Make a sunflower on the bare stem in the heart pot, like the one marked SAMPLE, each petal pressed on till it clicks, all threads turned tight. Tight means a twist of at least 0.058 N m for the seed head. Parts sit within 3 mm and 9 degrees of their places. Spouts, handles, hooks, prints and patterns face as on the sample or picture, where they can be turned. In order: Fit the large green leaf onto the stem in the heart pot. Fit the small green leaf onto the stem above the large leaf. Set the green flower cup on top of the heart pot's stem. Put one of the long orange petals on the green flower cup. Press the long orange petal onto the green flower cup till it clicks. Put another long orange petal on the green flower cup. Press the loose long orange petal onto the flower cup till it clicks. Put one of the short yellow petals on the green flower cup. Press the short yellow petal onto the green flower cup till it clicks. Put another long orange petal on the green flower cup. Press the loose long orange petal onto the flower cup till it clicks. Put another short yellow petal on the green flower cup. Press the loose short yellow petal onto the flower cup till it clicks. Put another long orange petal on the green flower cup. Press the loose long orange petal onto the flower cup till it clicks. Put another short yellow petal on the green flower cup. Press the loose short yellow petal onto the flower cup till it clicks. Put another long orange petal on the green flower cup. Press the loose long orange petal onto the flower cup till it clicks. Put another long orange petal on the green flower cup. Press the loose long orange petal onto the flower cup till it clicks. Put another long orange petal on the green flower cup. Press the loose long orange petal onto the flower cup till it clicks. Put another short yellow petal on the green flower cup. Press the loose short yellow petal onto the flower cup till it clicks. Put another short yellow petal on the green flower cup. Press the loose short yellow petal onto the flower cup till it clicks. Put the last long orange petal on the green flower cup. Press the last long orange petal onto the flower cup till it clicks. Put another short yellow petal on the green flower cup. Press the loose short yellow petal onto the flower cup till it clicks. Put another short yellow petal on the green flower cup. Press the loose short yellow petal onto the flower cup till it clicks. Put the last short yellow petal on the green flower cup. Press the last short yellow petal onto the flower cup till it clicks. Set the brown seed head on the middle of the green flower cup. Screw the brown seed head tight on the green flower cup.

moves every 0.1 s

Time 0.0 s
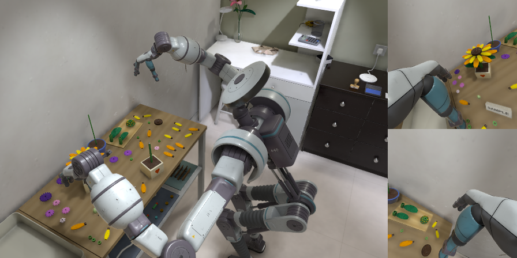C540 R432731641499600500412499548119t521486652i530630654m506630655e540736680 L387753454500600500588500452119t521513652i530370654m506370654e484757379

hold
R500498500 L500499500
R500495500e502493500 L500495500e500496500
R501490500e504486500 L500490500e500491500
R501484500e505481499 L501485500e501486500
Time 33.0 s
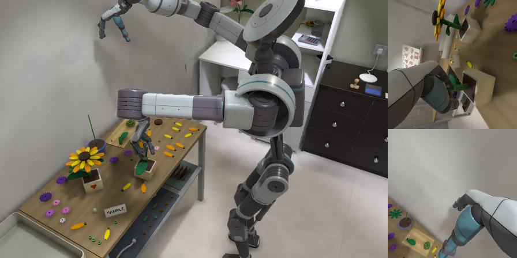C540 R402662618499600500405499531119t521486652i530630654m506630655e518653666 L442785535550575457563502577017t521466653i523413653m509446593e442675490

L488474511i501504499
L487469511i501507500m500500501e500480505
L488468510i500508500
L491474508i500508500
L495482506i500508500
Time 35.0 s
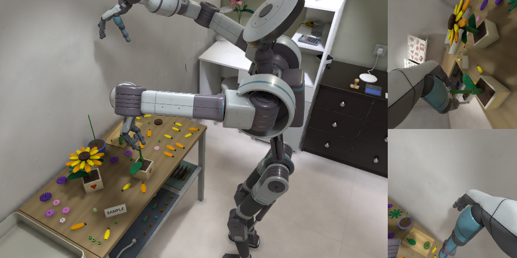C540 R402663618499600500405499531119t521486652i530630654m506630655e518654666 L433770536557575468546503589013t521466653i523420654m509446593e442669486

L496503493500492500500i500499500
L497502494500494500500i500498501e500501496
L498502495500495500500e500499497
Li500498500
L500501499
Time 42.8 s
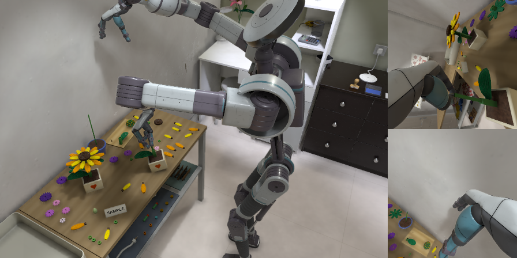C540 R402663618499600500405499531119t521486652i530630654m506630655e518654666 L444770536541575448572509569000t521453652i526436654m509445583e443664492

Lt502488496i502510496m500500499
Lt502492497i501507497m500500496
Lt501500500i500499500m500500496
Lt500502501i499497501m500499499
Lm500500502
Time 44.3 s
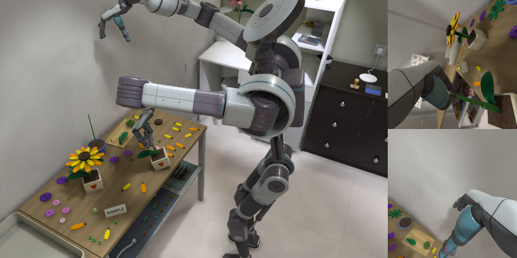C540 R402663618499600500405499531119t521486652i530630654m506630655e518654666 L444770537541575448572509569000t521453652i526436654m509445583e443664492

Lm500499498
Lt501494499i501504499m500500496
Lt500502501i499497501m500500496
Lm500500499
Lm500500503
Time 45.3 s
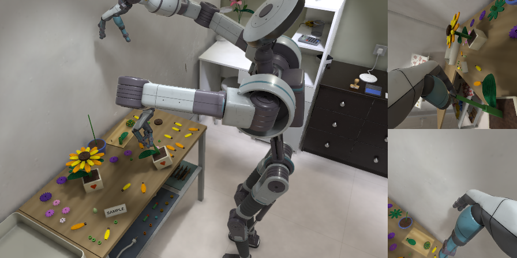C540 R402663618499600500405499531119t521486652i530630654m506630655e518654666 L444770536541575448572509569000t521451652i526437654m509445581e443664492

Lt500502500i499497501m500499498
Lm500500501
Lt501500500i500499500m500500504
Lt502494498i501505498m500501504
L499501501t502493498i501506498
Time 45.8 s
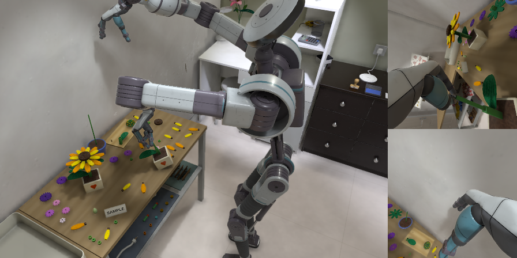C540 R402663618499600500405499531119t521486652i530630654m506630655e518654666 L444771536541575448572509569000t521452651i526436654m509445583e443664492

L497503502t501499500i500498500m500501504
L496504503t500508501i498488501m500500507
L495506505t501512502i498485502m500499508
L495507505t501512501i498488501m500500506
L495507505t503509501m500500503
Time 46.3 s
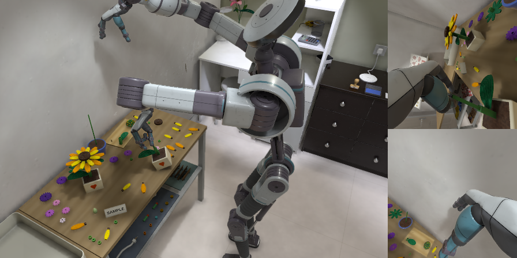C540 R402663617499600500405499531119t521486652i530630654m506630655e518654666 L442773538542575448572508569010t520464653i524421655m509446592e443666494

L496505503
Lt503502501
Lt503500501
Lt503498500
hold
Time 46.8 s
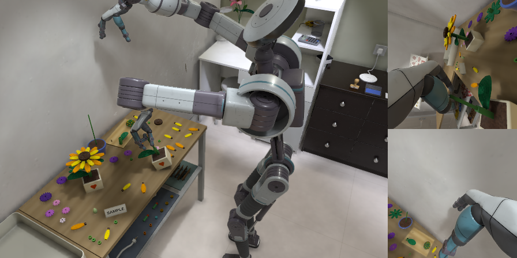C540 R402663618499600500405499531119t521486652i530630654m506630655e518654666 L442774539542575448572508569013t522467654i523421655m509446593e443667495

L500500501t502496500
L502500501
L505500501t502497500
L508499501t501497500
L511499501
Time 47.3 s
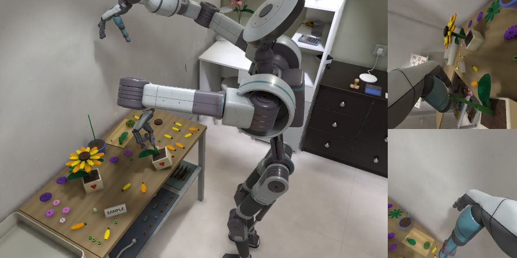C540 R402663618499600500405499531119t521486652i530630654m506630655e518654666 L444773539541575448572508569011t522464654i523421655m509446593e443667495

L512500501
L512500502t501497499
L513500502
L513501502t500497499
L512501501e501499504
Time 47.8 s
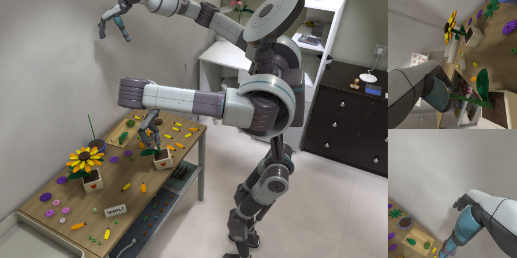C540 R402663618499600500405499531119t521486652i530630654m506630655e518654666 L451773540541575448572509569009t522462653i523421655m509446593e443667496

L512501501
L511501502t500499500
L510502502
L508502501t500499500
L507502501t500499500
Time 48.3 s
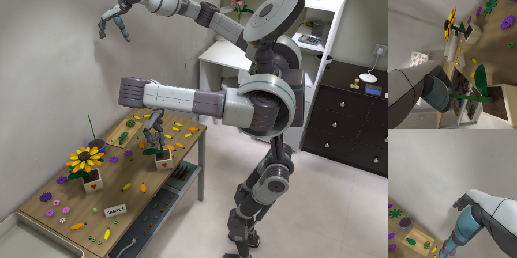C540 R402663618499600500405499531119t521486652i530630654m506630655e518654666 L457774541541575448572509569009t522463653i523421655m509446593e444668498

L505501501
L504501500
L504501500
L504502500
L503501501
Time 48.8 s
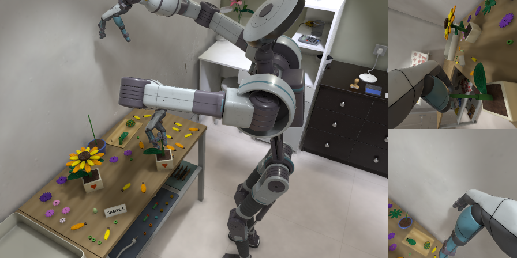C540 R402663618499600500405499531119t521486652i530630654m506630655e518654666 L460775542541575448572509569010t521463653i523421655m509446593e444668499

L503500502
L503500503
L504500504
L504500504
L503501503
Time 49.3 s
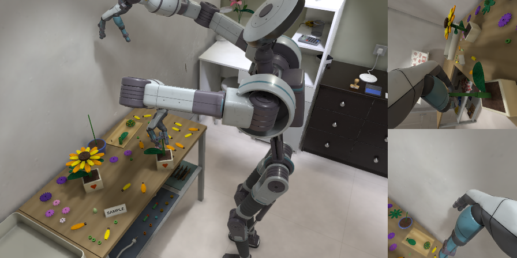C540 R402663618499600500405499531119t521486652i530630654m506630655e518654666 L462774543541575448572509569008t521462653i523421655m509446593e444669500

Lt500501500
hold
hold
L500495500
L500489500
L500481500
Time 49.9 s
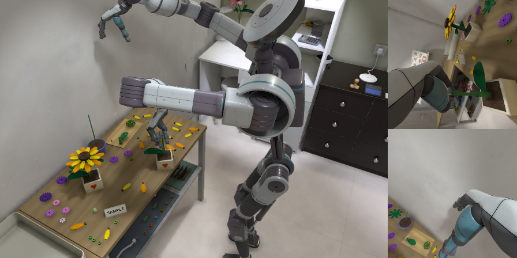C540 R402663618499600500405499531119t521486652i530630654m506630655e518654666 L462772543542575448572509569009t521463653i523421655m509446593e444668500

L501475500e500481495
L500472500e501478495
L500473500e501480495
L500479500e502481498
L500486500500500499500e502483502
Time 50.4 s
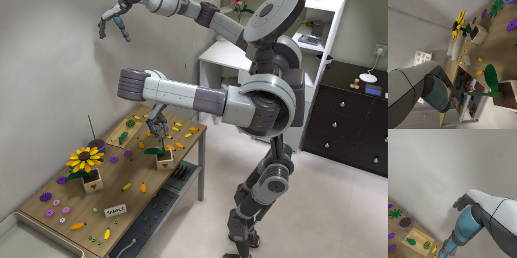C540 R402663618499600500405500531119t521486652i530630654m506630655e518654666 L462760543541575448572508569009t521463653i523421655m509446593e444658497

L499492501e502488502
hold
hold
hold
Li500499500
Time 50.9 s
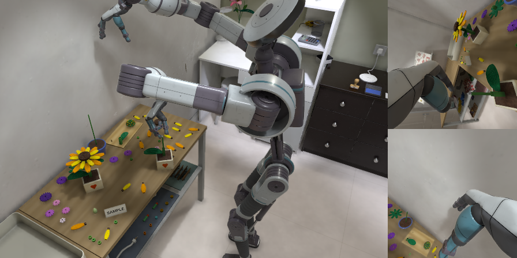C540 R402663618499600500405500531119t521486652i530630654m506630655e518654666 L462758543542575448572508569009t521463653i523421655m509446593e445655498

Lt500506501i500492502m499500505
Lt500521503i501476503m499498523
Lt500536502i500463501m497473550
Lt501539499i502462497m497434554
Lt500531495i506473495m498436535
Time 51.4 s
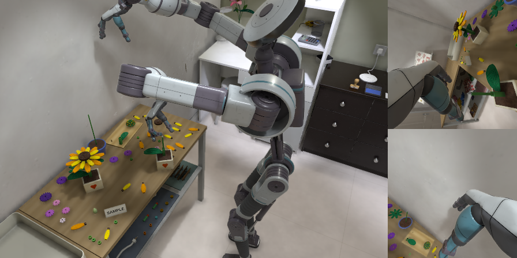C540 R402663618499600500405499531119t521486652i530630654m506630655e518654666 L462758543542575448572508569090t522502655i524379656m505404652e445655498

Li506487497m500456511
Lt500508498m501478500
hold
Lt500501500
Lt500497501i500502501m500501500
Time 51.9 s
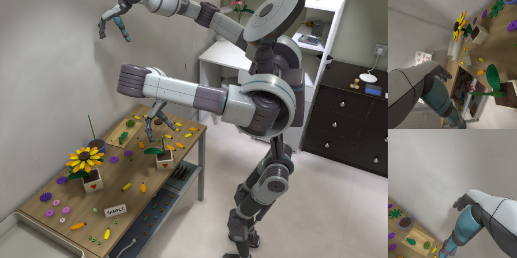C540 R402663618499600500405499531119t521486652i530630654m506630655e518654666 L462758543542575448572508569119t521514652i530371654m506370654e445655498

L500500500500502500500m500503500
L500500501500505500500
L501500502501510499500
L502500503501515499500
L503500503501518499500
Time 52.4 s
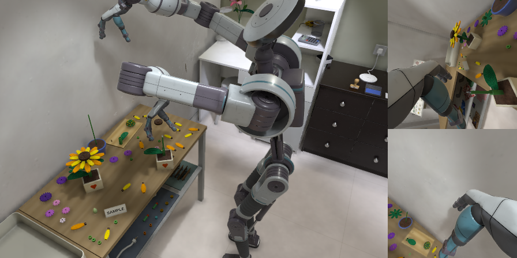C540 R402663618499600500405499531119t521486652i530630654m506630655e518654666 L462758544533575442583507556118t522511653i530373654m506373654e445653499

L503501503501519499500
L502501503501519499500
L502500503502518499500
L502500503502518499500
L502500503502519498500e503489503
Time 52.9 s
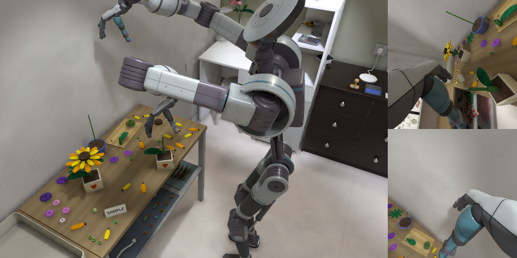C540 R402663618499600500405499531119t521486652i530630654m506630655e518654666 L462758545514575436597503525118t522511653i530373654m506373654e447650502

L503501502501519498500
L503500502501518499500
L502500502502518499500
L502500502502519499500
L502500501502519498500
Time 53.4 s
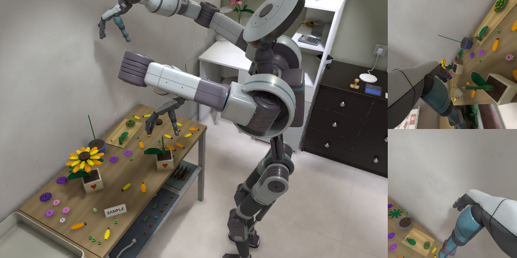C540 R402663618499600500405499531119t521486652i530630654m506630655e518654666 L462758546493577436599501490118t522511653i530373654m506373654e448644502

L502500501501518498500e502488496
L502500501501518499500
L503501502502518499500e499495490
L502500501502518498500e495504479
L501501500501518498500e494506477
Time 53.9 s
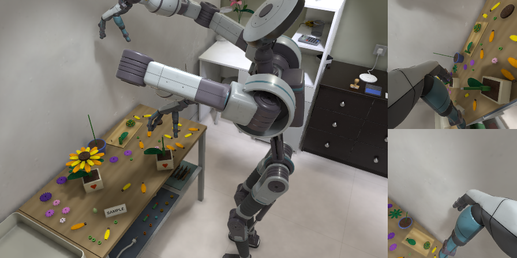C540 R402663618499600500405499531119t521486652i530630654m506630655e518654666 L463758548475578443590498457118t522511653i530373654m506373654e447641497

L501501500502519499500
L501500500502519499500
L502500500502518498500
L502501501501518498500
L501501500501519499500e496504470
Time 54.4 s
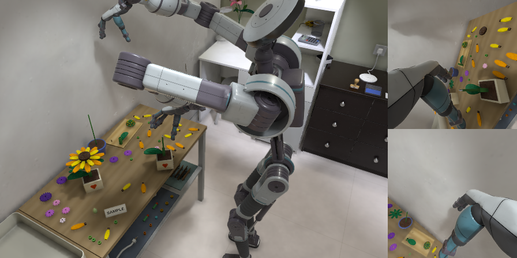C540 R402663618499600500405499531119t521486652i530630654m506630655e518654666 L463759549459580457570498429118t522511653i530373654m506373654e447639487

L501500500502519499500e494513459
L500501499502518498500e494516454
L500501499502518498500e497515453
L501501499502518498500e499517451
L501500500502519498500e502516451
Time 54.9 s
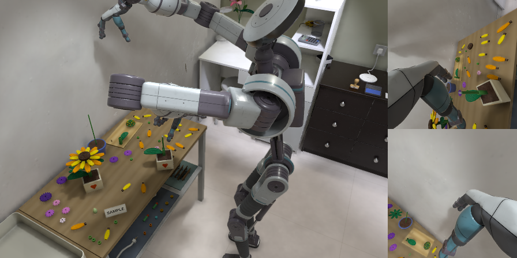C540 R402662617499600500405499531119t521486652i530630654m506630655e518653666 L463759550449582475542499409118t522511653i530373654m506373654e445645465

L501503500501519498500e503519450
L500505499501518498500e505521450
L499513499502515499500e504531455
L499527499502511499500e503548463
L500537499501506499500e502560471
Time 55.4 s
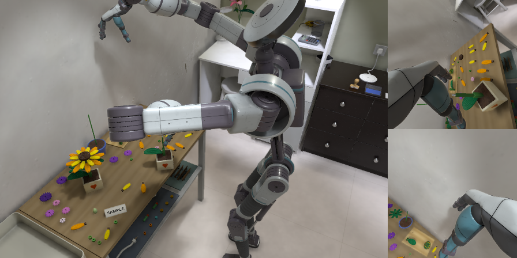C540 R402663617499600500405500531119t521486652i530630654m506630655e518654666 L463767550446584491516499401118t522511653i530373654m506373654e446661443

L498539500e505563477
L500540499e507561482
L500540498e506549490
L501539499
L500536500
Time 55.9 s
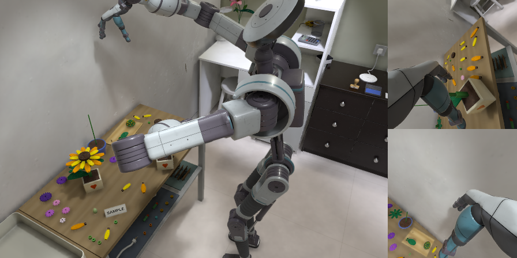C540 R402663617499600500405499531119t521486652i530630654m506630655e518654666 L463787550446584491516500401118t522511653i530373654m506373654e448688436

L500529500
L500520500e502512503
L500510500
L500503500
hold
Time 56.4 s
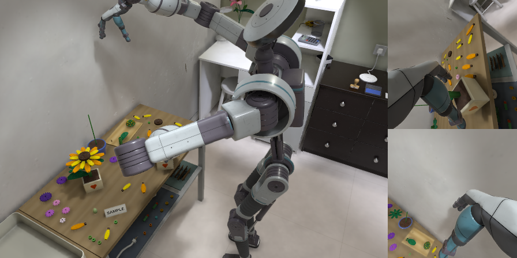C540 R402663618499600500405500531119t521486652i530630654m506630655e518653666 L463794550446584492516500401118t522511653i530373654m506373654e449694437

hold
hold
hold
L500501500t500499500
L500505500t500495500i500504500m500504500
L499511501t500494500i500505500m500505500
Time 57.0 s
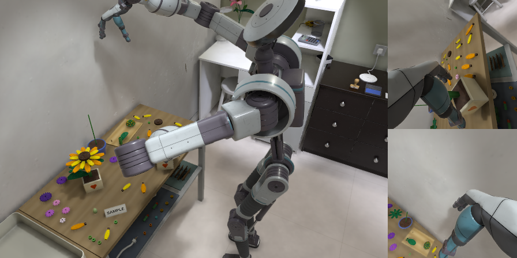C540 R402663618499600500405499531119t521486652i530630654m506630655e518654666 L463795550446584492516500401112t522508653i529376655m506375654e449694437

L498516501i500505500m500505500
L497519502t500496501i500502500m500501500e500511506
L497521502t500499500i500501500m500502500
L498521502m500502500
L498517502
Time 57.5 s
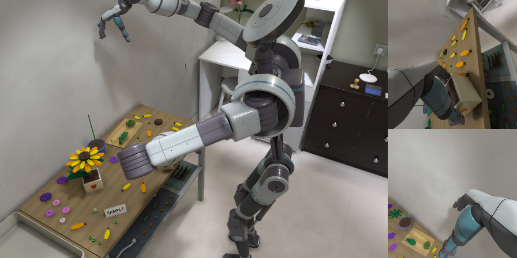C540 R402663618499600500405499531119t521486652i530630654m506630655e518654666 L462806551446584491516500401104t522504653i529379655m506379654e450701439

L499513501e505513498
L500507500e504509496
Le502504498
L500500500
hold
Lt499497500i500502500m500502500
